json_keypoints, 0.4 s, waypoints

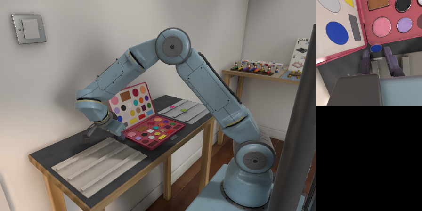R 519 175 19, -1 -49 -87, -100 0 1, 31. Camera -72 631 441, 59 -71 -38, -77 -63 -1
{"arm": {"points": [519.8, 234.0, 123.7, 544.8, 174.8, 19.2, 493.6, 174.7, 19.5]}}

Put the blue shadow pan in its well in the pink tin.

{"arm": {"points": [519.9, 232.1, 121.5, 541.5, 173.6, 16.6, 497.4, 173.6, 16.8]}}
